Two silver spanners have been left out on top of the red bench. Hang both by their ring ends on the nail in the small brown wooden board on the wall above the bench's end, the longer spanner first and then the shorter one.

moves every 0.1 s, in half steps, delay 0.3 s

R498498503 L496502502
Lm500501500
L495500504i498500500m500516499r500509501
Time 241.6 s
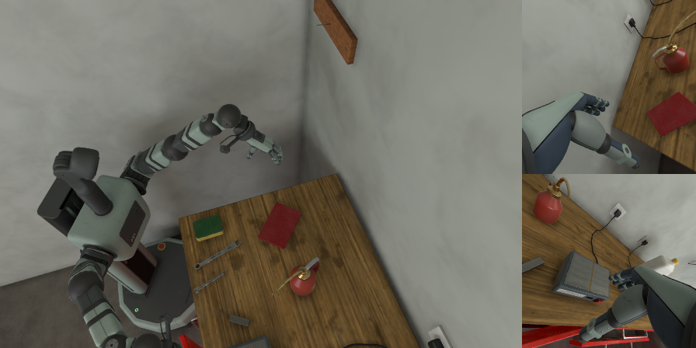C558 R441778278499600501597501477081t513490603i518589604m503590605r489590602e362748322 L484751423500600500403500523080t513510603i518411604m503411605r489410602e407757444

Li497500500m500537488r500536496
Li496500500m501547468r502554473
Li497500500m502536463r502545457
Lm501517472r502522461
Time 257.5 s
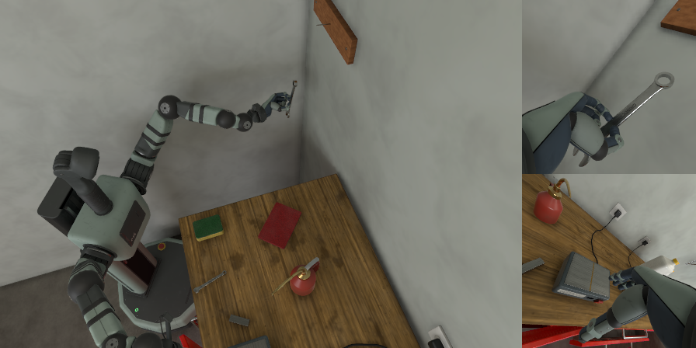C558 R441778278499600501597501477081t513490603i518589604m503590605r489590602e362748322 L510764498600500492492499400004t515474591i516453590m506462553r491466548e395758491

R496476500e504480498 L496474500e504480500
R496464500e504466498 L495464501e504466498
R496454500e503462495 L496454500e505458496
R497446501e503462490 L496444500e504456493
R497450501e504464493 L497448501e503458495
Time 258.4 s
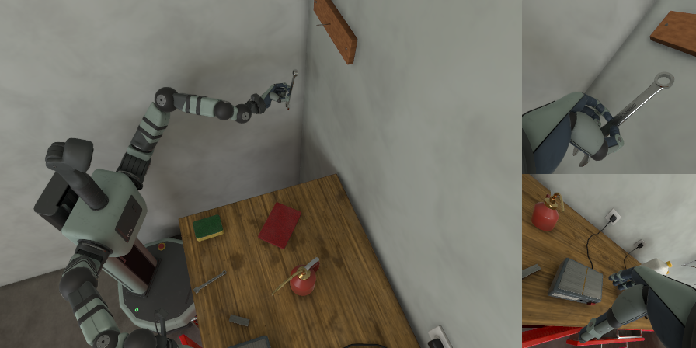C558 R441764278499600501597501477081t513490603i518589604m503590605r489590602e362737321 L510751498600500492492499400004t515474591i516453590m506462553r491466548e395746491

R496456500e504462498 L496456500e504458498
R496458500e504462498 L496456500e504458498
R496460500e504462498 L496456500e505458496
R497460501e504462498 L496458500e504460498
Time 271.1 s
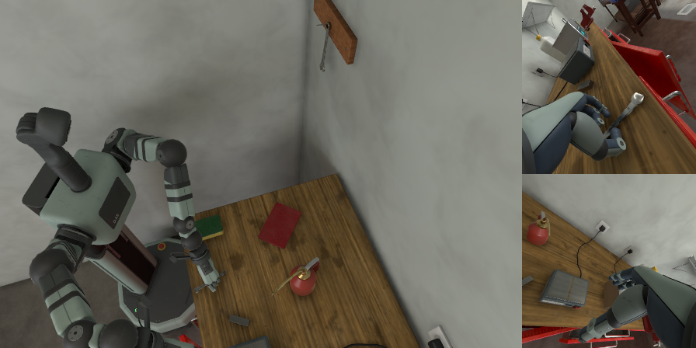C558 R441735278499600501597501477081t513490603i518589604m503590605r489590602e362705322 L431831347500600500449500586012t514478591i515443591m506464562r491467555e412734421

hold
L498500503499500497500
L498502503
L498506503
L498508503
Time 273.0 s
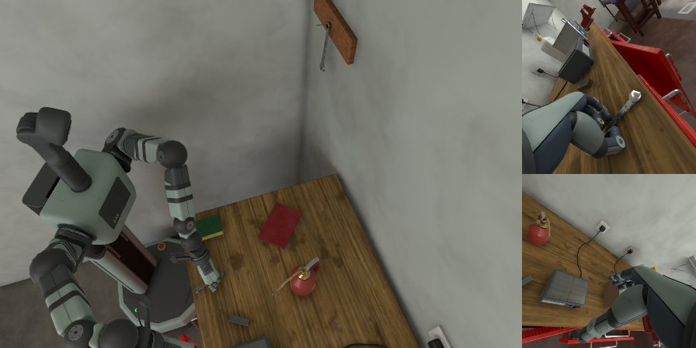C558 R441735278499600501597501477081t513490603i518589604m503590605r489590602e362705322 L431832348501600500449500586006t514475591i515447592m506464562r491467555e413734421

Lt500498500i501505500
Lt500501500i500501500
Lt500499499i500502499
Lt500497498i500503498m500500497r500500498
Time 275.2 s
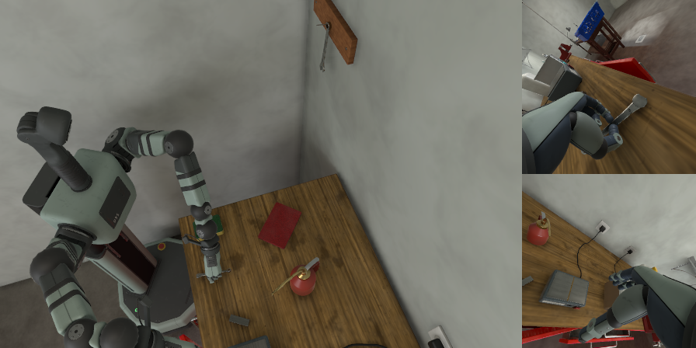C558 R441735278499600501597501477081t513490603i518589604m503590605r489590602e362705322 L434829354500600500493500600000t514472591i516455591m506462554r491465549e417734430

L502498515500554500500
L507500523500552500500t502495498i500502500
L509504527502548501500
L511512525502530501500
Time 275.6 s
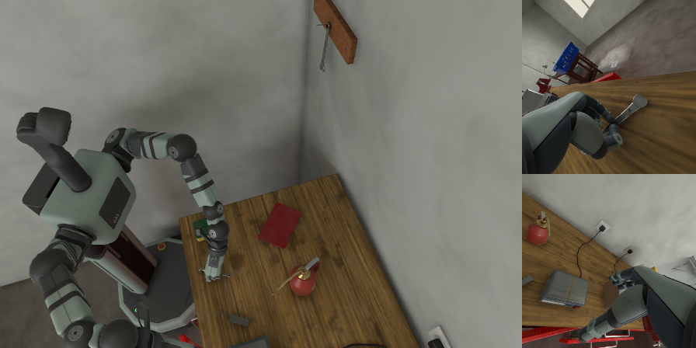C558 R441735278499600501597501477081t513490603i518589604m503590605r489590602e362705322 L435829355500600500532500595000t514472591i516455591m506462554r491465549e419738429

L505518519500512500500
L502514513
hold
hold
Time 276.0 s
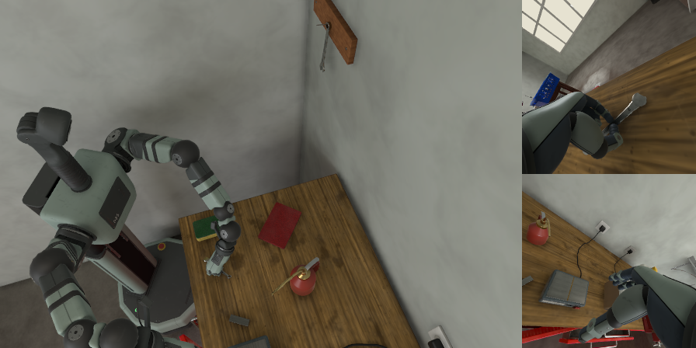C558 R441735278499600501597501477081t513490603i518589604m503590605r489590602e362705322 L437830359500600500561500579000t515472591i516455591m506462554r491465549e420744428

hold
L501492503500500500500
L504482505500504500500
L517472510500514500500
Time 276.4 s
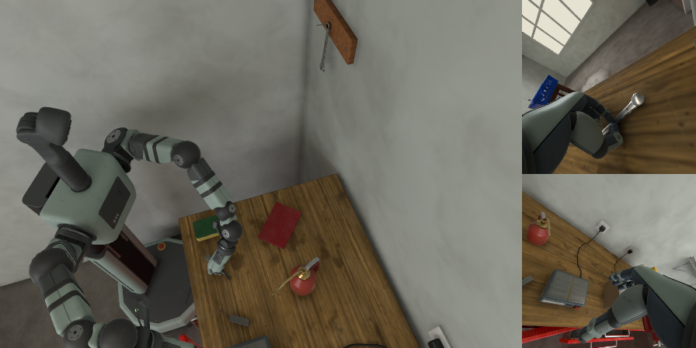C558 R441735278499600501597501477081t513490603i518589604m503590605r489590602e362705322 L438832360500600500562500579000t515471590i516454592m506462554r491465549e421745428

L529468518500524500500
L544472531500532500500
L555478545500534500500
L558488559500534500500
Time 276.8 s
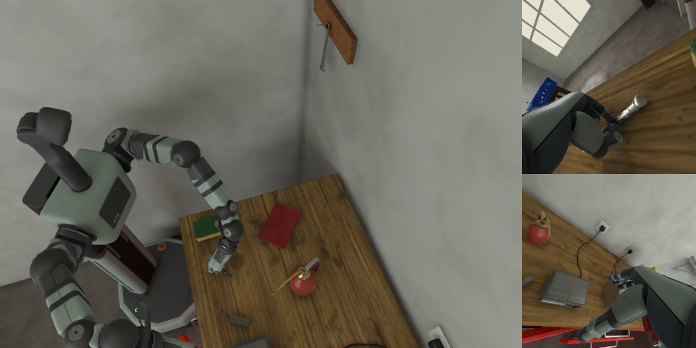C558 R441735278499600501597501477081t513490603i518589604m503590605r489590602e362705322 L440829361500600500566500576000t515471591i516454592m506462554r491465549e421745428

L552496564500534500500
L542504570500536500500
L532512571500534500500
L520520564500524500500t500497498i501504498
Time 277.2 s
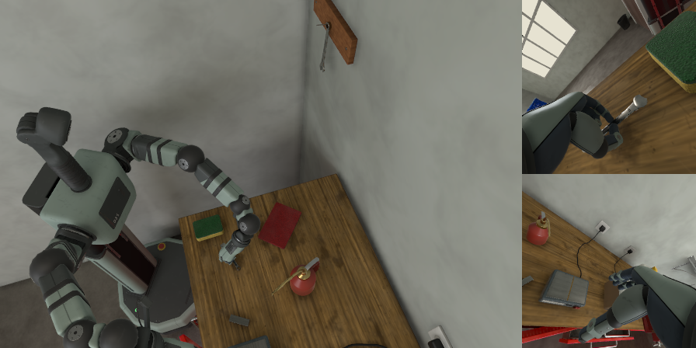C558 R441735278499600501597501477081t513490603i518589604m503590605r489590602e362705322 L451824369500600500582500558000t515471591i516454592m506462554r491465549e423753429

L509528550502512501500
L502528532
L495522516501502498500
L495510509
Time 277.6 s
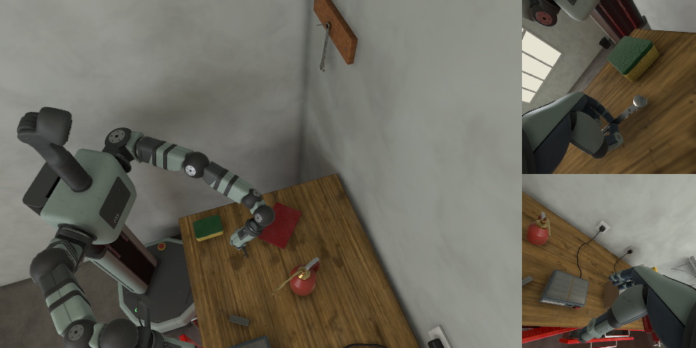C558 R441735278499600501597501477081t513490603i518589604m503590605r489590602e362705322 L459827383500600499593501538000t515471591i516454592m506462554r491465549e425764430

L495502504
hold
hold
Lt500497499i500502498
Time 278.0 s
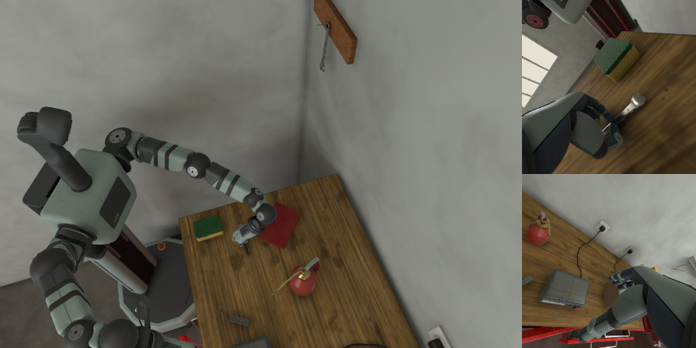C558 R441735278499600501597501477081t513490603i518589604m503590605r489590602e362705322 L460832387500600500594500535000t515472590i516455592m506462554r491465549e425767432

L493496503t500499500i500501500
L493486503t500501500i501500500
L496474507500498500500i500499500
L494464513498486499500t500502500
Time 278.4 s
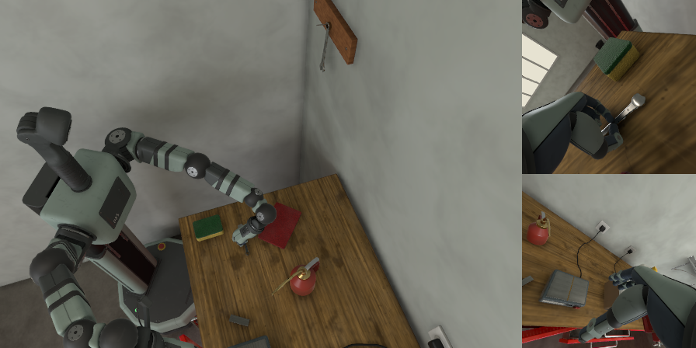C558 R441735278499600501597501477081t513490603i518589604m503590605r489590602e362705322 L460832387500600500594500535001t515471590i516454592m506462554r491465549e425767431

L489460519498470499500t500502500i499497500m500500501r500500501
L486468519500450500500t500505500i499493500m500501504r500501503
L488482516499436502500t499508501i498490499m500501506r500501504
L492492514497428501500t500505501m500501506r500501504
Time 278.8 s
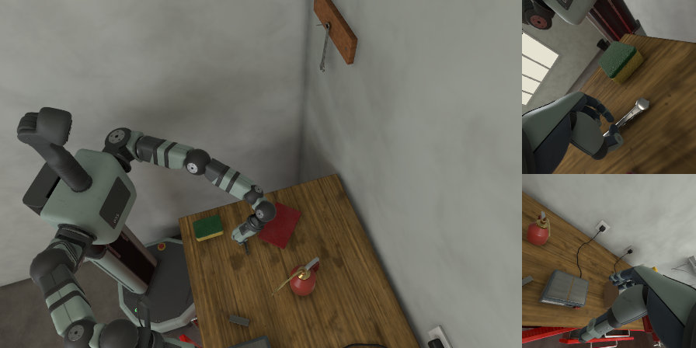C558 R441735278499600501597501477081t513490603i518589604m503590605r489590602e362705322 L460828387500600500592500539002t515473590i516454592m506462554r491465549e426761434

L493496512498426499500t499502500i499496500r500501504e488438551
L492496509500426500500t500499499
L493496508500428500500m500500501
L494496506498428499500t500499500
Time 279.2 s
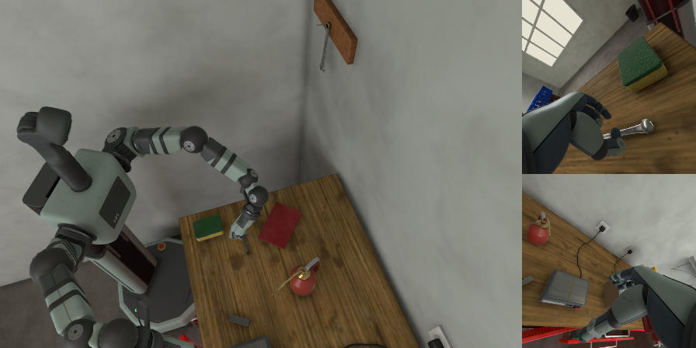C558 R441735278499600501597501477081t513490603i518589604m503590605r489590602e362705322 L458823390500600500567500574012t514479591i514445591m506464560r491466553e425744445

L494498506498428499500
L497498505500428500500
L498498503500428500500
L498496503498426499500
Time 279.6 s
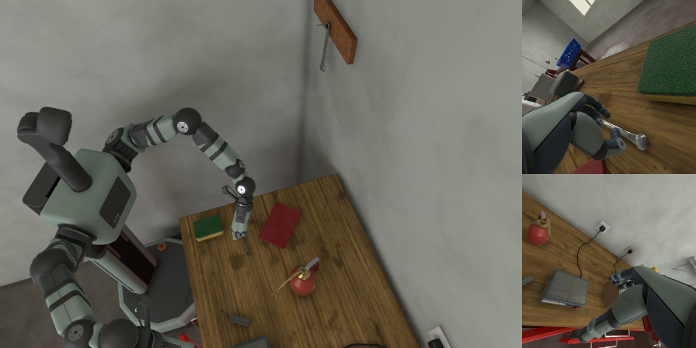C558 R441735278499600501597501477081t513490603i518589604m503590605r489590602e362705322 L457823392500600500519500598012t514478590i514443592m506464562r491467555e421732454

L498496503500426500500
L496496502500428500500
L496496502500426500500
L498496503500426500500e488484458
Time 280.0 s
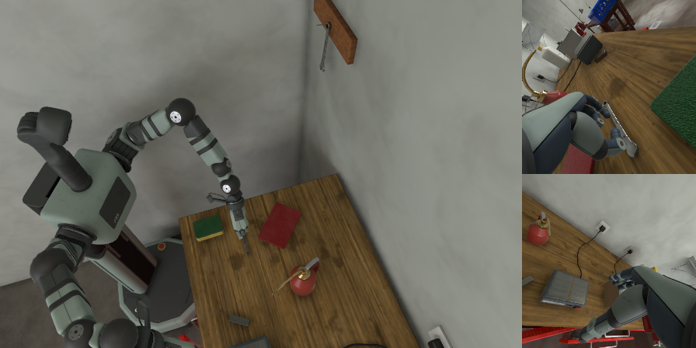C558 R441735278499600501597501477081t513490603i518589604m503590605r489590602e362706322 L457823393500600500465500594012t514478591i514443592m506464562r491467555e417725457

L498496503500426500500
L497494505501426498500
L496494507501426498500
L496492507500426500500
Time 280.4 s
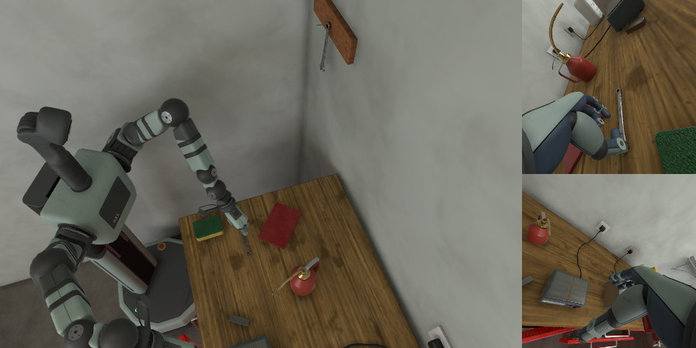C558 R441735278499600501597501477081t513490603i518589604m503590605r489590602e362705322 L457822393499600500422500562012t514478591i514443592m506464562r491467555e413720450

L497492510500426500500
L494492513500432500500
L493492515500440500500
L493494515498454499500
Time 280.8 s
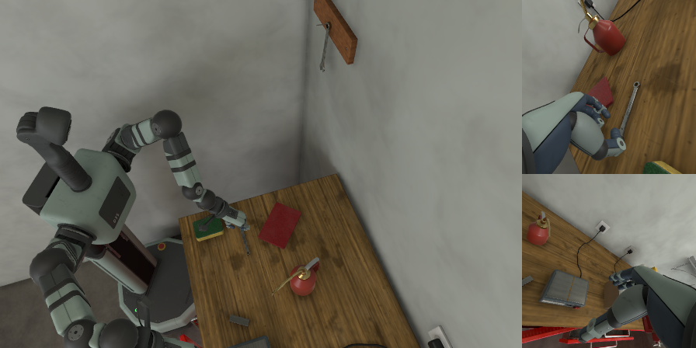C558 R441735278499600501597501477081t513490603i518589604m503590605r489590602e362705322 L456821394500600500401500513012t514478591i514443592m506464562r491467555e409719436

L493496512498470499500
L494498510500486500500
L497498505
hold
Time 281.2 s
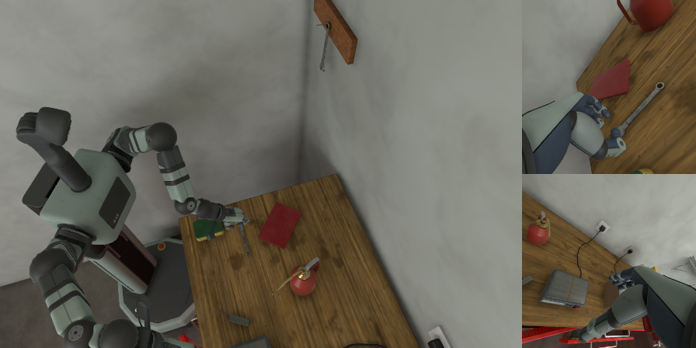C558 R441735278499600501597501477081t513490603i518589604m503590605r489590602e362705322 L455820396500600500405500470012t514478591i514443592m506464562r491467555e407721427

hold
L501504498
L507512492500502500500
L513522487500506500500
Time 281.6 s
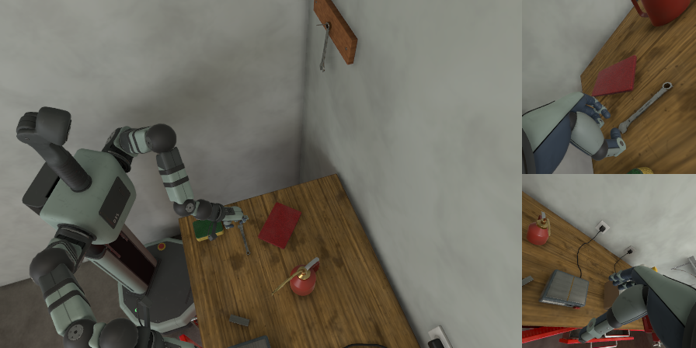C558 R441735278499600501597501477081t513490603i518589604m503590605r489590602e362705322 L455819397500600500407500464012t514478591i514443592m506464562r491467555e407721426

L518530485500508500500
L517536484500508500500
L513536487500510500500
L506530494501508498500
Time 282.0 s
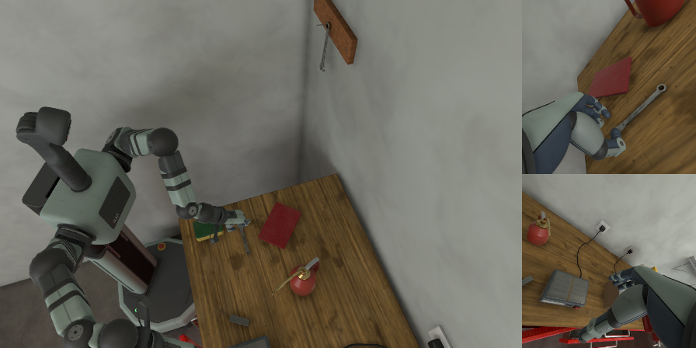C558 R441735278499600501597501477081t513490603i518589604m503590605r489590602e362705322 L457823394500600500406500467012t514478591i514443592m506464562r491467555e408723424

L500520500
L498510503498502499500
L498502503
hold
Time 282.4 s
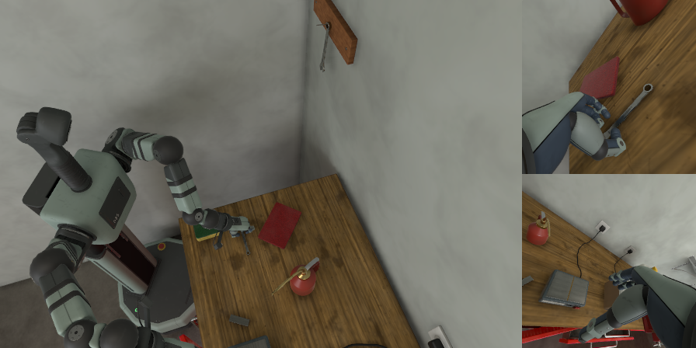C558 R441735278499600501597501477081t513490603i518589604m503590605r489590602e362705322 L459830392500600501404500472012t514478591i514443592m506464562r491467555e410730421

hold
hold
L501500503
L502502504
L501506503
